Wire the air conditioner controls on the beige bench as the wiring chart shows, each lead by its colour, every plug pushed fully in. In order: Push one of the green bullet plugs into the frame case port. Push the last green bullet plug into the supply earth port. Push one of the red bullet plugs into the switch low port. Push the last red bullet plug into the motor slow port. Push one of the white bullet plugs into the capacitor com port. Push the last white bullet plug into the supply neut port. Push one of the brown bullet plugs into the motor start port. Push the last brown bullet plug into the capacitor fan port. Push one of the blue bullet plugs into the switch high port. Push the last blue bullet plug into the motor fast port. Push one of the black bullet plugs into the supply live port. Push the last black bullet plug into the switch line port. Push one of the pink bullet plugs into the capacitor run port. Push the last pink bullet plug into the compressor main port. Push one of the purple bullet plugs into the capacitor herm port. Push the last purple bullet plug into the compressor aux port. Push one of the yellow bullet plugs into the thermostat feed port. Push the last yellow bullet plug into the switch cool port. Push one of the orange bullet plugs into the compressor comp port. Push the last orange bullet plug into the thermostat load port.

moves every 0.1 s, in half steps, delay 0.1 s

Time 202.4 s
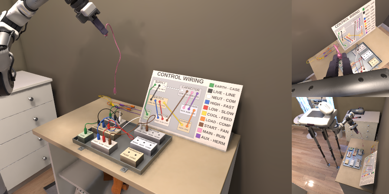C523 R460520466555576534554499416011e354513482

R605500417e648484498
R605500417e650492486
R605500417e640488471
R606500415e641498462
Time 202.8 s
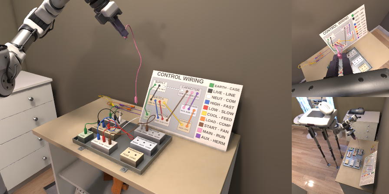C523 R485520447554577534554499416011e393509480

R605504417e630496452
R605512419e612492442
R599526425e607514445
R589540428e600532451
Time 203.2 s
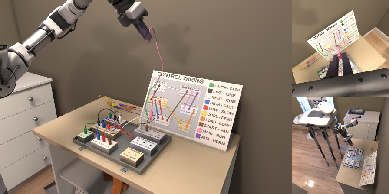C523 R507521430554577534554499416011e419509469

R581556438e584532456
R573564446e564524460
R565570450e554528465
R559578454e551534468
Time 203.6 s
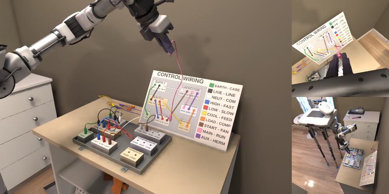C523 R522531418554577534554499416011e432513462

R548592470e540544482
R534606486e526550498
R513616504e509554518
R498616520e494552532
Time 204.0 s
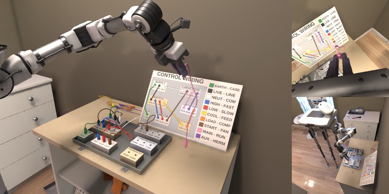C523 R533553411554577534554499416011e441525458

R486612531e482552542
R479604539e474550546
R468594553e465546549
R458588564e449544559
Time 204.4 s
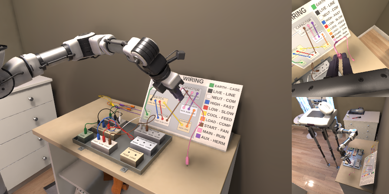C523 R530573416555577533554498416011e438533464

R448584573e438542561
R447582577e429538561
R453584571e437544549
R462584559e448542537
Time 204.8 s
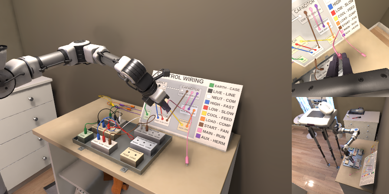C523 R519593433555577533554498416011e423544479

R464572551e449534532
R468552546e453522527
R479526531
R492508512
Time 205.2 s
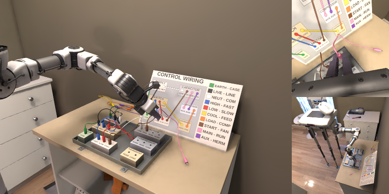C523 R512607443555577534554498416011e414549485

hold
hold
hold
R499500504
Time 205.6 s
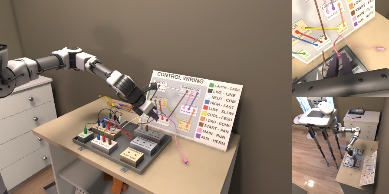C523 R512607444555577534554498416011e414549485

R487512519
R476526534
R480540529
R491546514e491522503
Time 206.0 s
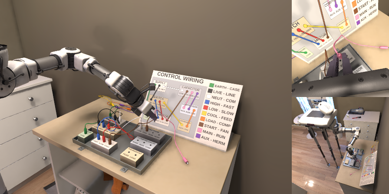C523 R509611449555577534554498416011e408552487

R501542503e503518499
R502530501e505512497
R502516501
R500506500
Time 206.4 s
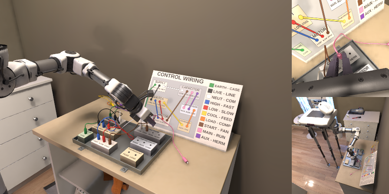C523 R509618449555577534554498416011e409555487

hold
hold
hold
hold
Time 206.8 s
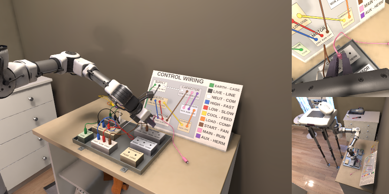C523 R509619449555577534554498416011e409555487

hold
hold
hold
hold
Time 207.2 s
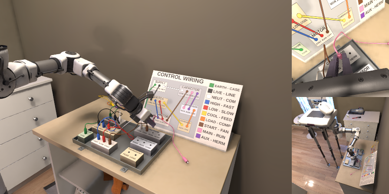C523 R509619449555577534554498416011e409555487

hold
R500508500
R502518501
R503526499
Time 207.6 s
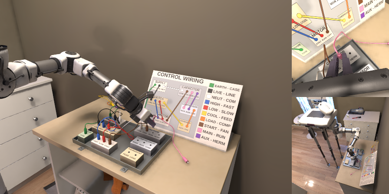C523 R509620449555577534554498416011e409556487

R501526498
R498522499
R500518500
R500518500
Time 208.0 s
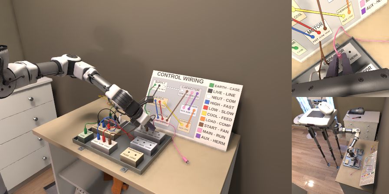C523 R509625449555577534554498416011e409560486

R500522500e503504499
R502528501
R502530501
R502528501
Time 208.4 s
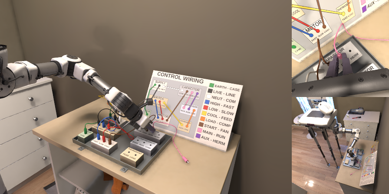C523 R509627449555576534554498416011e410561486

hold
hold
hold
hold
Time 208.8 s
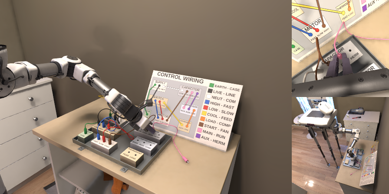C523 R509628449556575535554498416011e410561486

hold
hold
hold
hold
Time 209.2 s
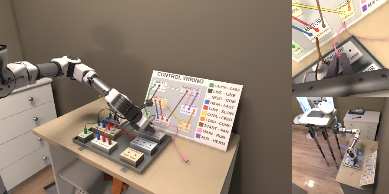C523 R509628449556575535554498416011e410561486

hold
hold
hold
hold
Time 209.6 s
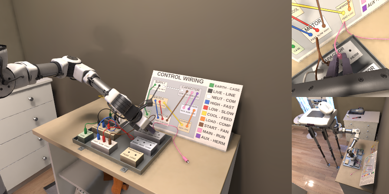C523 R509628449556575535554498416011e410561486

hold
hold
hold
hold
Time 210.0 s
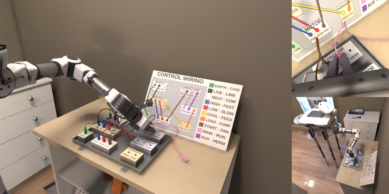C523 R509628449556575535554498416011e410561486

hold
hold
hold
R500510500497500501500
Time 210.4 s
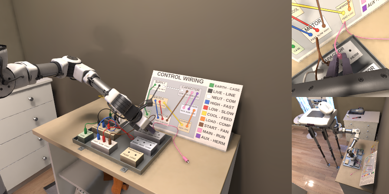C523 R509628449556575535554498416011e410561486

R500500500498500499512
R500498500
R500498500500500500500
hold
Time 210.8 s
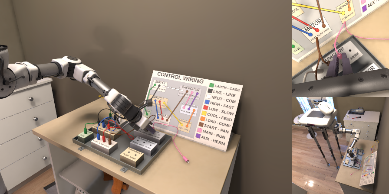C523 R509628449556575534554498416012e409561486

hold
hold
R498496499
R486478491
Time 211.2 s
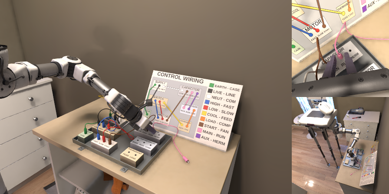C523 R509627449556575535554498416023e409561486

R474454483499498502500e494472504
R475418479496494505500e499452504
R485390480493490508513
R504382482488480517500e535432484
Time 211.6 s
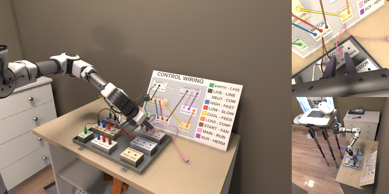C523 R505618446555576535556498417023e408556487

R518396477479468527500e563440468
R530436466467456535500e587472453
R535482457458448539500e594508445
R541516452450446536500e583532447
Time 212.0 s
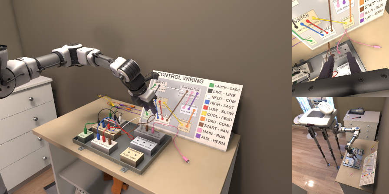C523 R507597441533589531572498431036e419545482

R544534451447446533500e571548450
R544546449445444526500e555560455
R547554448442444521500e540570461
R550556449441444514500e525574468
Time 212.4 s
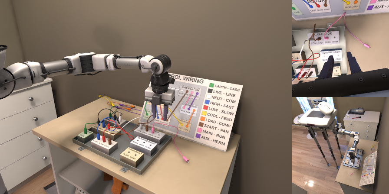C523 R516603431502600501594499465036e434554471

R555556449439444507500e510580476
R557554449439444499500e497584484
R560552452441444495500e483590488
R559548456444448490500e474592489
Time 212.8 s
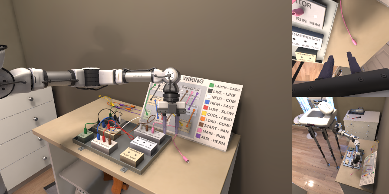C523 R529616419505589454599500511036e437575464

R554542463450452486500e467588491
R543530472463462486500
R531518483475474487500
R518508491488486492500
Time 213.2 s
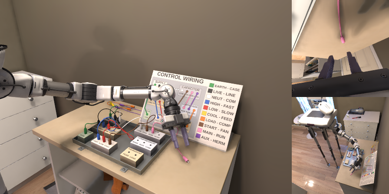C523 R539623412528569433592502540036e432589462

R507502498496494494500
R500500500
hold
R499504502
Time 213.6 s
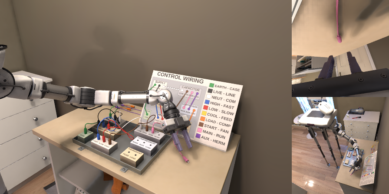C523 R540624411533565432590500544036e431591462

R504518501
R506532502500502500500
R508544503
R506546502498502499500
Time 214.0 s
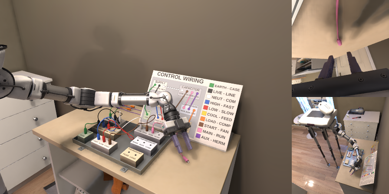C523 R541628412533565432590500544036e431592460

R504544499
R502534501
R500520500
hold
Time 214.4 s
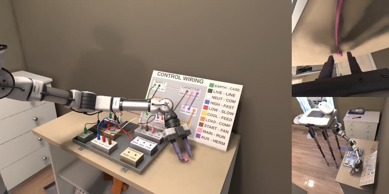C523 R542636412532564431590500543036e432595457

hold
R500500500500500500464
hold
hold
hold
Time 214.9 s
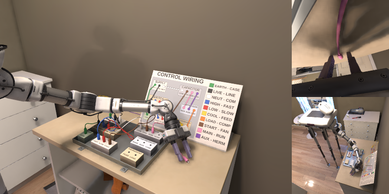C523 R542637412533564431590500543021e432596457

hold
hold
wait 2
R497470501502502501500
R488440504508506503500e499466527
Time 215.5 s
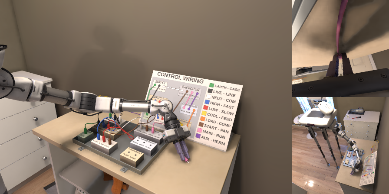C523 R541637412532564431590500543012e432595458

R459418516528520509500e505430544
R429416525549534518500e512400546
R413418532565542519500
R410426536571546515500
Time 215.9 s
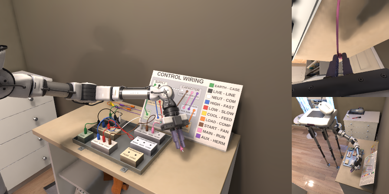C523 R531620415517582445596499527012e434577467

R413428539573546509500
R415428539574546506500
R419430541574546499500e494390519
R424434540574546493500
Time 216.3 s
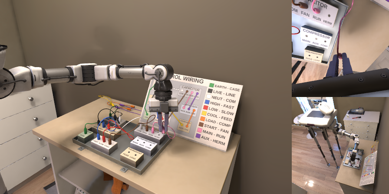C523 R513606423502600491600498494012e433556472

R428448539572546486500
R431466538570546481500
R436504534566544478500e467444518
R444540528557538475500e475470513
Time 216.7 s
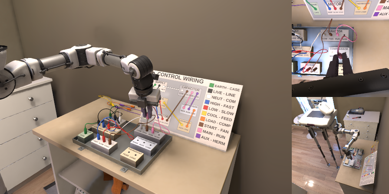C523 R499597431519590538592497460012e427540476

R463578517535524482500e488506511
R480598508513510492500e503538503
R491588501e508542501
R496562501500502500500
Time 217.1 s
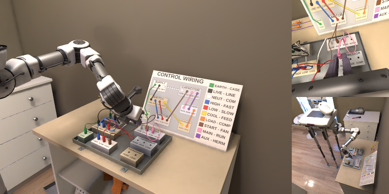C523 R492611434535577553585498447012e426543477

R498532499
R498512499
hold
hold
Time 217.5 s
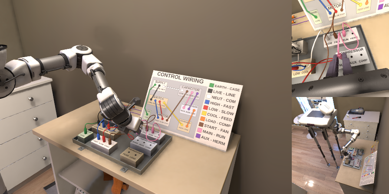C523 R491619434535577553584498446012e426547477

R502508501
R502516501
R503522499
R501524498
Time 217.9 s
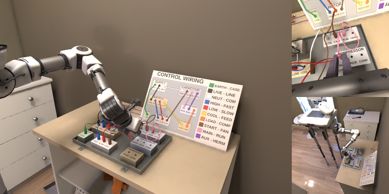C523 R492621434535577553584498446012e426548477

R498522499
R500518500
R500518500
R500522500e506506496
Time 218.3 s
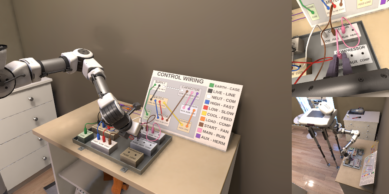C523 R492626434535577553584498446012e427552476

R500526500
R500528500
R500526500
hold
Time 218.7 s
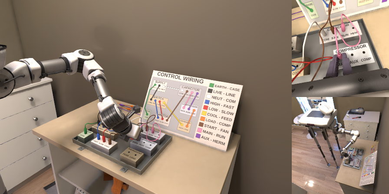C523 R491628434536576554584498447012e428553476

hold
R500510500497500503500
R500500500499500502511
R500500500500500500500
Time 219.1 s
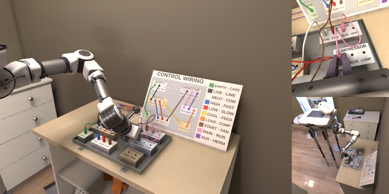C523 R491628434536576554585498447012e428553476

R500498500500500500500
hold
hold
hold
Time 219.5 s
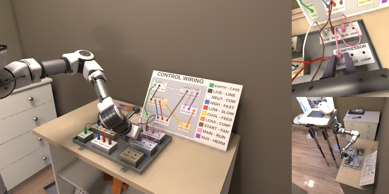C523 R491628434536576555585498447023e428553476

R499498497
R490478486
R483452475
R481416481497504503500e487452508
R484390497494510504513e464428520
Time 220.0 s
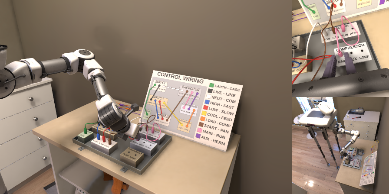C523 R489621430536576554584498446023e428548476

R485378518489516507500e432422534
R487384540485522512500e400436549
R484408568478536522500e363460558
R476438593471548530500e339492559
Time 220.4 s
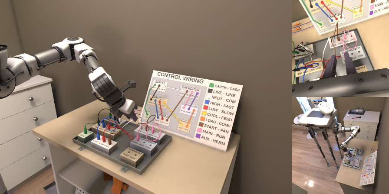C523 R486599434537581545578498438027e415537482

R467470611469556536500e348514545
R465492619472562541500
R462502620477564545500
R462504622480564548500
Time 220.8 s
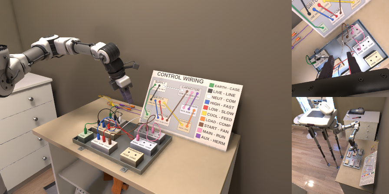C523 R480591456526595514549500413036e386538492

R459506625487562551500
R458510627493564553500
R458524627501562553500e550476489
R459540625506560551500e556464485
